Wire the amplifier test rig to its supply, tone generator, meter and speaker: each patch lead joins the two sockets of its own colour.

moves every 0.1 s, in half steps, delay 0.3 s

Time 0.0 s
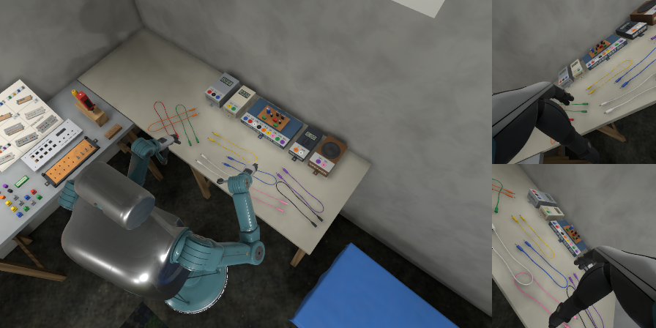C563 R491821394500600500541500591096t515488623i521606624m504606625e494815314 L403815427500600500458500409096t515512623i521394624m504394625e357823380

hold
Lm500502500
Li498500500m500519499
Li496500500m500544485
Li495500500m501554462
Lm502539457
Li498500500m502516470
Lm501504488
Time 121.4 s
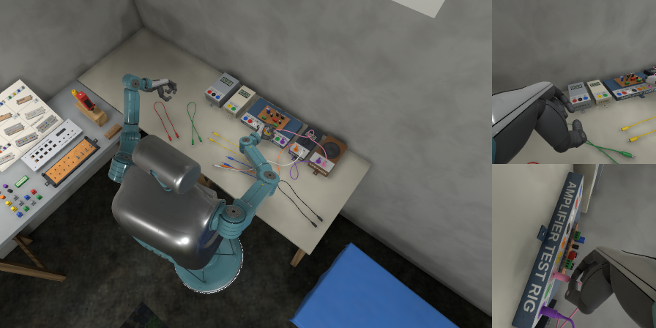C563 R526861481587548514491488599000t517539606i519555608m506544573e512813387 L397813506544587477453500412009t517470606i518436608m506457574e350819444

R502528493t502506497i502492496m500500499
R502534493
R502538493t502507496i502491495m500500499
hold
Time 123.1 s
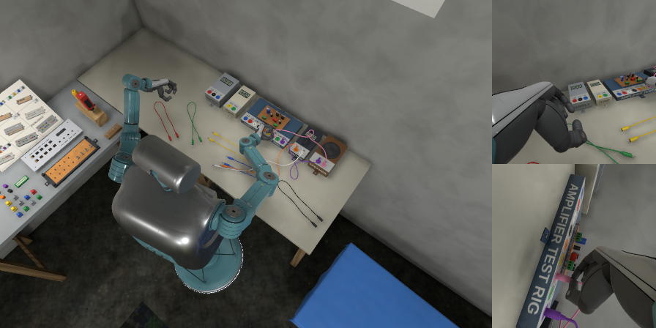C563 R526863480587548514491488599000t517540606i518556609m507544568e512814386 L397813506544587477453500412009t517470606i518436608m506457574e350819444

Rt503515490i504483488
hold
hold
Rt503513491i504484489
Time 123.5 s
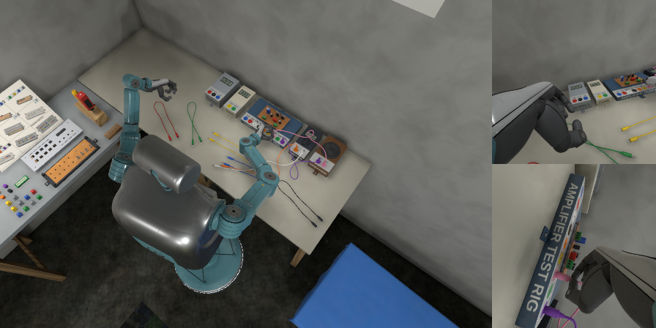C563 R526862480587548514491488599000t517540606i518556609m507544567e512814386 L397813506544587477453500412009t517470606i518436608m506457574e350819444

Rt502504496i502493494m500500502
Rt501493500i500504498m500498504
Rt501489502i499508499m500498504
Rt500489503i498509500m500501505
Rt500494501
Rt500499499i500501500m500501502
hold
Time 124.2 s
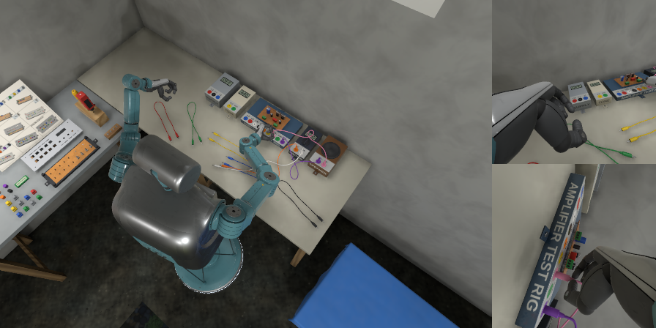C563 R526862480587548514491488599001t518535606i518559607m507542571e512814386 L397813506544587477453500412009t517470606i518436608m506457574e350819444

R499496498
R496490498e505490503
R487486498e505490503
R473484497
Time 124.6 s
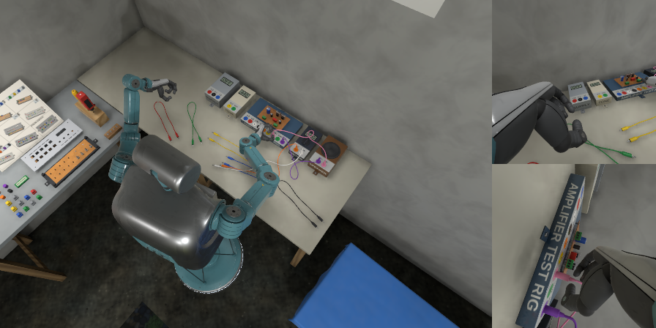C563 R526862480587548514491488599009t518530606i518565608m507543574e512814386 L397813506544587477453500412009t517470606i518436608m506457574e350819444

R461486495
R455490494
R465496493
R482498497
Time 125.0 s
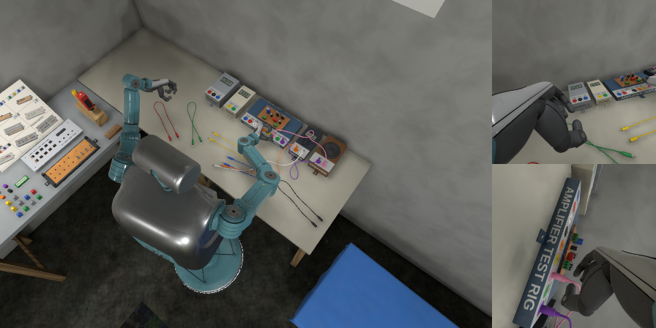C563 R522859479587548514491488599009t518530606i518564608m507543574e512813387 L397813506544587477453500412009t517470606i518436608m506457574e350819444

hold
hold
hold
R500472500
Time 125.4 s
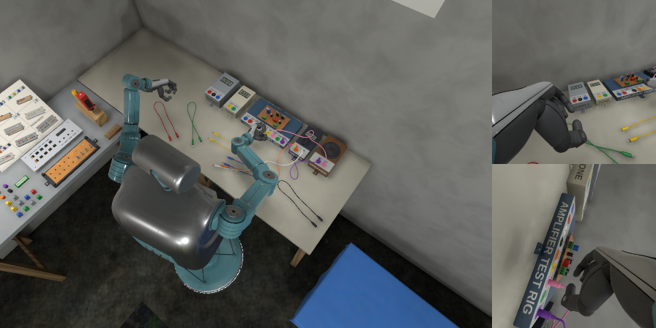C563 R516858478587548514491488599009t518530606i518564608m507543574e511814387 L397813506544587477453500412009t517470606i518436608m506457574e350819444

R500446500
R500456500
hold
hold
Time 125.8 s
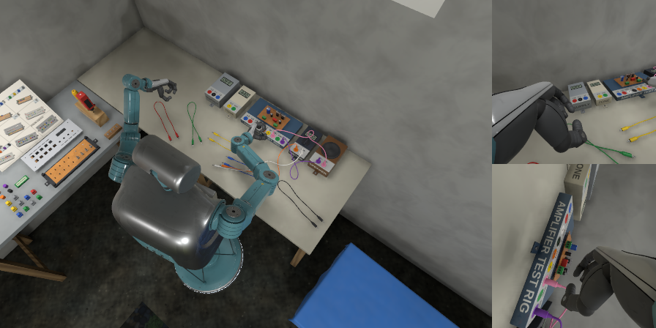C563 R516854478587548514491488599009t518530606i518564608m507543574e512813387 L397813506544587477453500412009t517470606i518436608m506457574e350819444

hold
R500500500 B501504501
B504516502
B507528504
R494500505 B508533505
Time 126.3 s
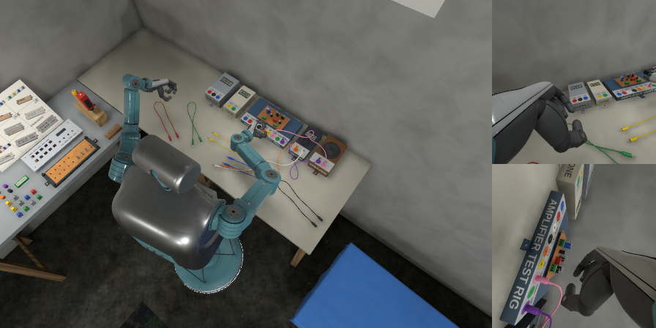C563 R516851478587548514491488599009t518530606i518564608m507543574e513811388 L397813506544587477453500412009t517470606i518436608m506457574e350819444

B506525505
B502511502
hold
hold
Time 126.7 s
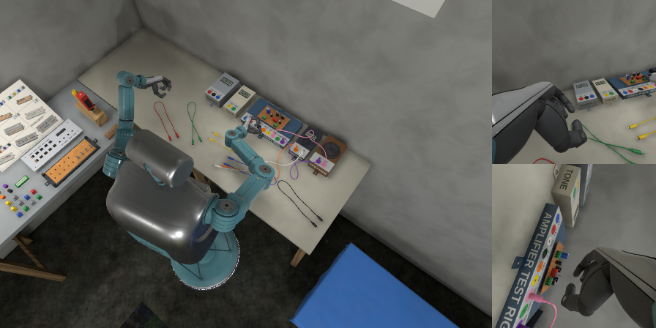C563 R507851486587548515490488599009t518530606i518564608m507543574e505811395 L387813512544587477454500411009t517470606i518436608m506457574e342819450

hold
hold
hold
hold
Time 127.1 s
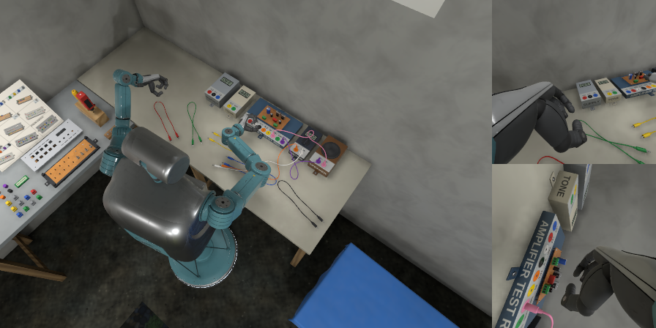C563 R505851487587548515490488599009t518530606i518564608m507543574e503811397 L385813513544587478454500411009t517470606i518436608m506457574e339819451

R483504480499500511500
R466508461500500524500
R455512446500502537500
R453510440501504544500
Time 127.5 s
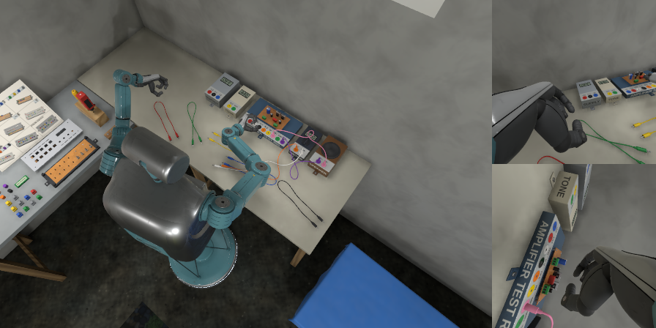C563 R504851487586548515490488599009t518530606i518564608m507543574e504812396 L385813514544587477454500411009t517470606i518436608m506457574e339819451

R453510440501506550500
R456512443501506552500e525518462
R460512448502508554500
R461510449502510554500
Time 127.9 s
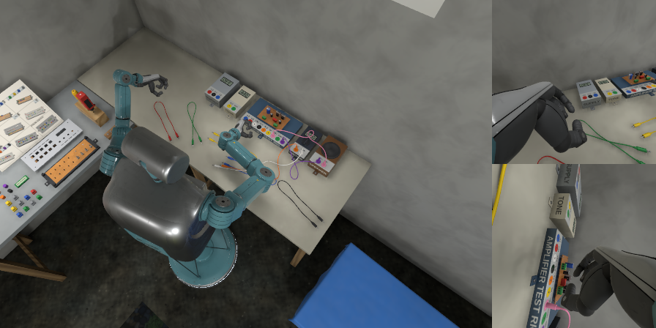C563 R495853478573567514494485599009t518530606i518564608m507543574e508815390 L385813514544587477454500411009t517470606i518436608m506457574e339819451

R461512449502510554500
R462512451502510554500
R464514449502512554500
R462514448502514554500
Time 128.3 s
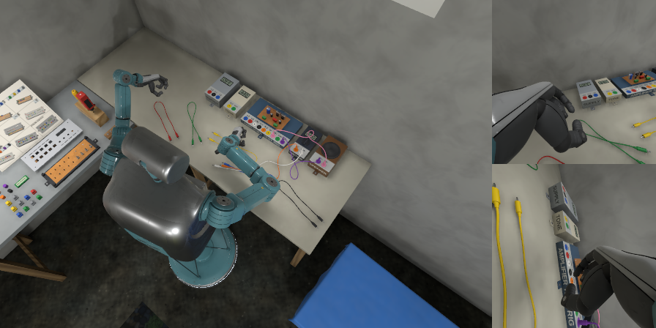C563 R484857465538591512507484598009t518530606i518564608m507543574e513821379 L385813514544587477454500411009t517470606i518436608m506457574e339819451

R460516448504514553500e510522438
R458516446504514550500
R457518442504514550500
R453524440502516548500
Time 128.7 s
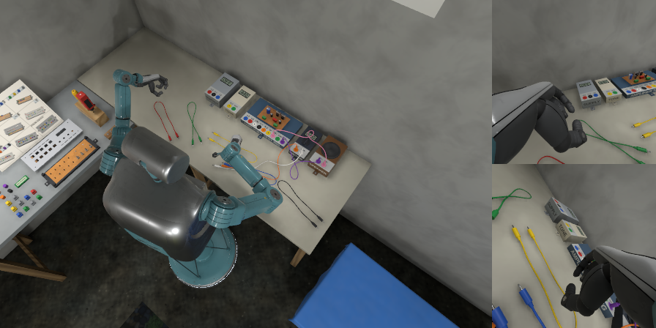C563 R476860455506599512520487597009t518530606i518564608m507543574e515826370 L385813514544587477454500411009t517470606i518436608m506457574e339819451

R448532444503516543500
R448538453503514537500
R454544471502508527500
R464546492502504514500
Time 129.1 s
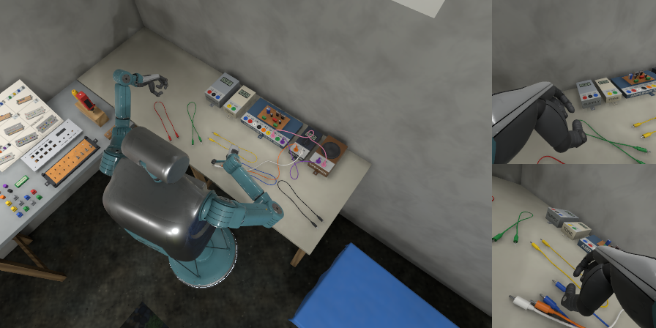C563 R465863444472595516534494594009t518530606i518564608m507543574e515831355 L385813514544587477454500411009t517470606i518436608m506457574e339819451

R479530500500502506500
R493512501
hold
R500500500
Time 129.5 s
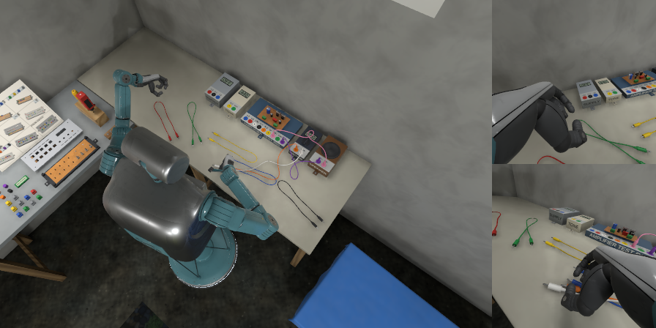C563 R455872437455587521541500591009t518530606i518564608m507543574e509837345 L385813514544587477454500411009t517470606i518436608m506457574e339819451

R498500501
R487508503
R477518507
R477524507e481510509
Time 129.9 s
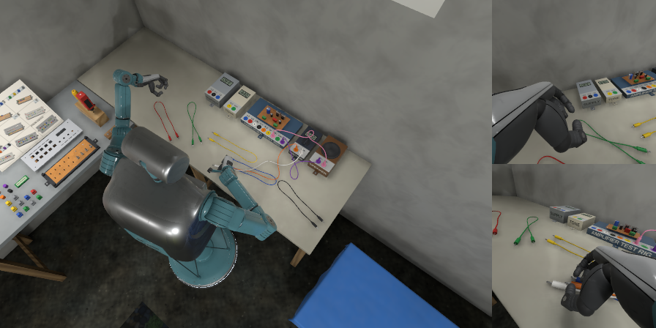C563 R453873437454586521541500591009t518530606i518564608m507543574e508838345 L385813514544587477454500411009t517470606i518436608m506457574e339819451

R483522505502500499500e487508506
R493518501
R497514500
R499504493500492500500
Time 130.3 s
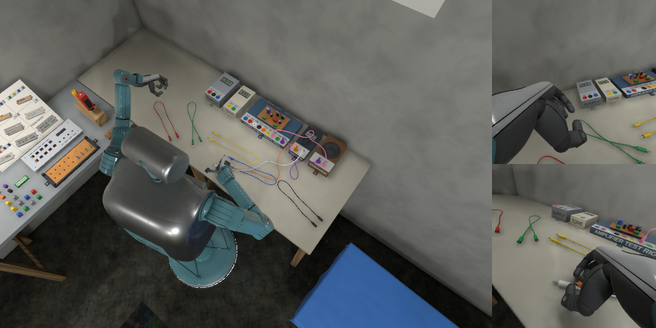C563 R450877439454587520541500591009t518530606i518564608m507543574e504840346 L385813514544587477454500411009t517470606i518436608m506457574e339819451

R495496486500484500500
R495498483500480500500
R495502483500480500500
R495504483500480500500
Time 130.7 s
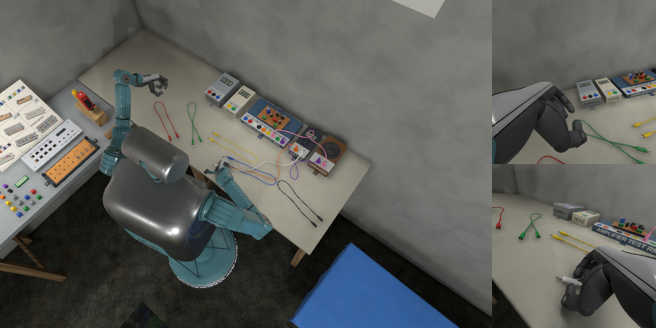C563 R449879438454587520540500592009t518530606i518564608m507543574e504840346 L385813514544587477454500411009t517470606i518436608m506457574e339819451

R495504483498480501500
R497502484498482501500
R497504484500482500500
R495506483500480500500m499500500
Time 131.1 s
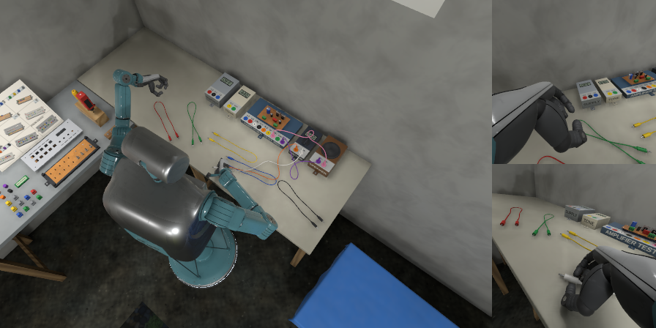C563 R447879434452587513524499597009t518530606i518564608m507543574e511836346 L385813514544587477454500411009t517470606i518436608m506457574e339819451

R495506483498482501500
R498510489498490501500
R499512496m500501501
R500512497
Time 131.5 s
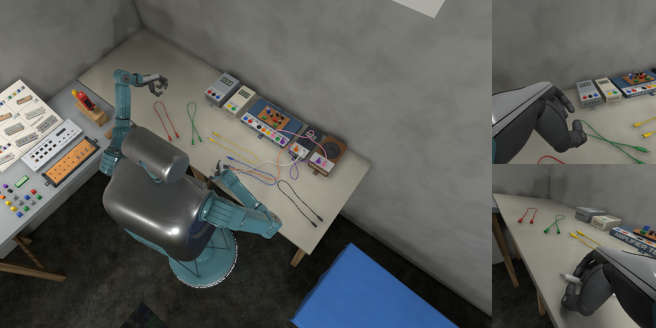C563 R447879430451587506511499599009t518530606i518564608m506543574e515832346 L385813514544587477454500411009t517470606i518436608m506457574e339819451

R502512499497500500500
hold
hold
Rm501501500
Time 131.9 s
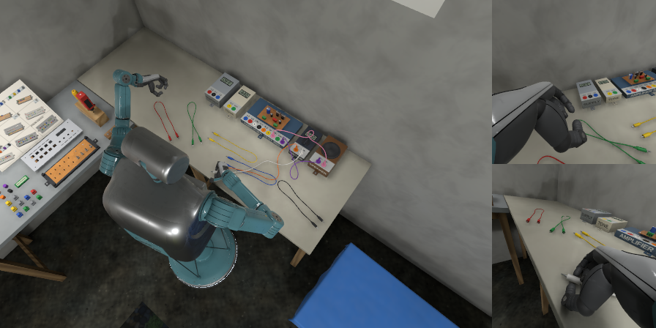C563 R446880429450587505508498600009t518530606i518564608m506543574e515832346 L385813514544587477454500411009t517470606i518436608m506457574e339819451

hold
R503510500496504501500
R507506499496512501500
R509504498496518501500
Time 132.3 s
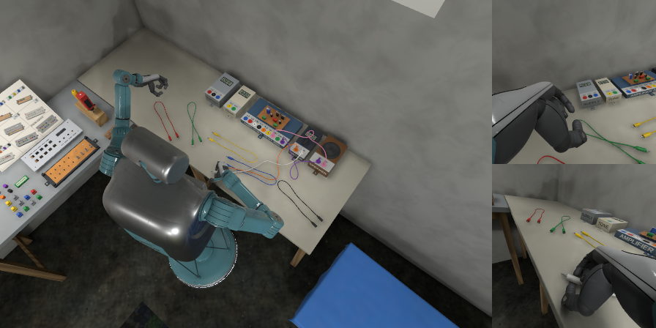C563 R446880429451587505507498600009t518530606i518564608m506544574e515832346 L385813514544587477454500411009t517470606i518436608m506457574e339819451

R509504498497522503500
R506504500497518503500m500500501
R503506500
R500506500500502500500m500499500
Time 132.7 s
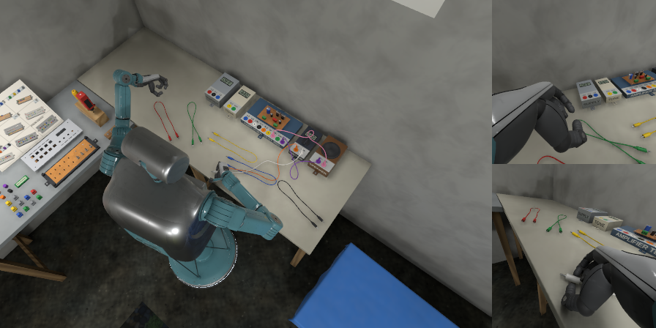C563 R447880429451587508514499599009t518530606i518564608m506544574e514833344 L385813514544587477454500411009t517470606i518436608m506457574e339819451

R500506500
hold
Rm499500500
Rt499499501
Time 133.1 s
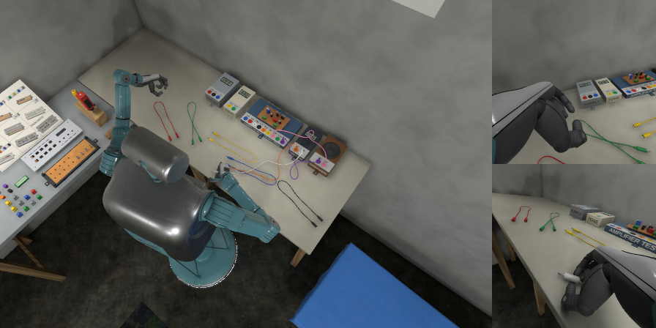C563 R448880429451587511521499598009t518530606i518564607m507544575e511835342 L385813514544587477454500411009t517470606i518436608m506457574e339819451

Rt499504501i500496501
hold
Rt500504500i501495500
Rt500503500i501495500
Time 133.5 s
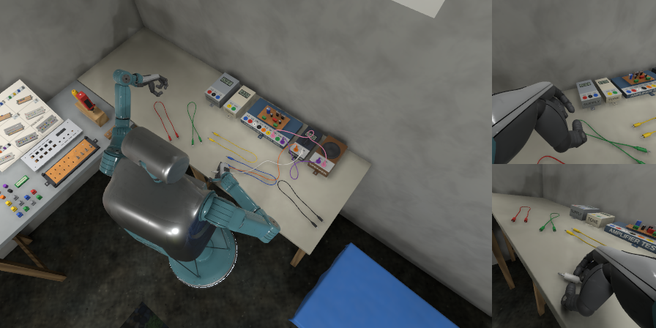C563 R448880429451587511521499598009t518530606i518564607m506543574e511835342 L385813514544587477454500411009t517470606i518436608m506457574e339819451

Ri500495500
Rt499498500i499500500
Rt500500499i500498499m501500499
Rt500501498i501497498m501500497
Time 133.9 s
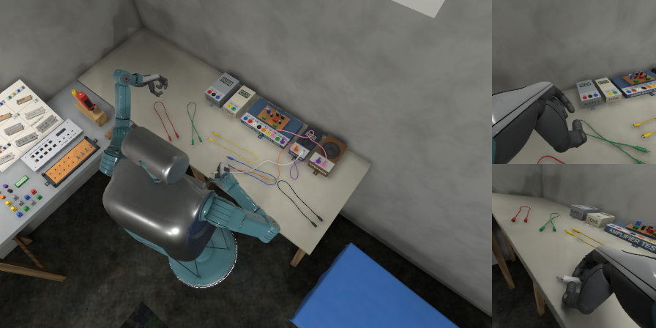C563 R448880429451587511521499598002t518534606i519559608m506543574e511835342 L385813514544587477454500411009t517470606i518436608m506457574e339819451

R502504499m500500497
R502500499t499503499i500497499m500500497
R502494499m500500497
R500488500t500502500m500500497e507494505
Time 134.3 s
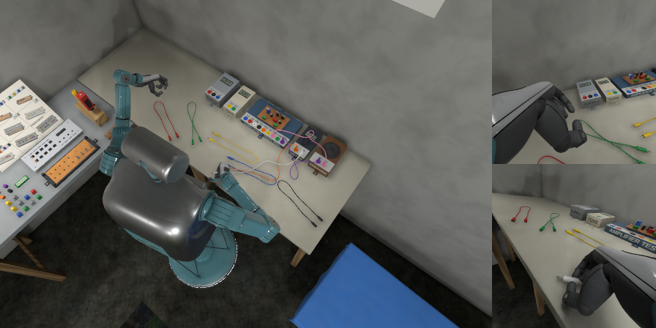C563 R448881429451587511521499598002t518534605i519558607m507543572e511835342 L385813514544587477454500411009t517470606i518436608m506457574e339819451

R500484500t500501500i500499500m500500497e508494506
R500478500m500501498e507494505
R500474500e507494505
R500466500t500502499i500497499
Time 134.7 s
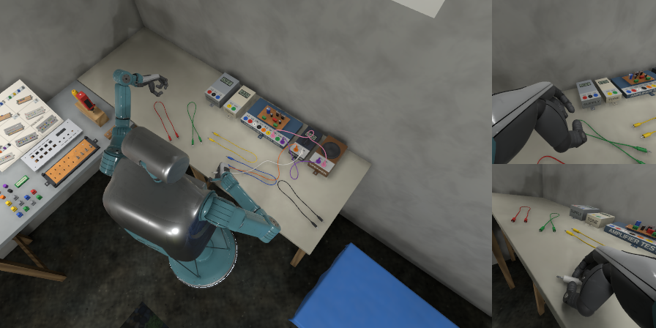C563 R448879429451587511522500598001t518534606i518557607m506543569e512835342 L385813514544587477454500411009t517470606i518436608m506457574e339819451

R500470500
R500484500
R500496500
Rm500500501
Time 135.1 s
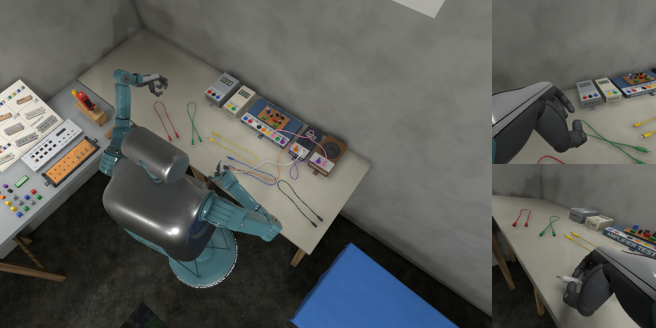C563 R448873429451587511522500598002t518534606i518557608m506544567e514833343 L385813514544587477454500411009t517470606i518436608m506457574e339819451

hold
R502488506500500497500t501504498i501496498
R510462518500498494500t500506497i501494497m500500499
R524446537502496487500t500507497i501493497m500500497
R542450564502492477500t500508497
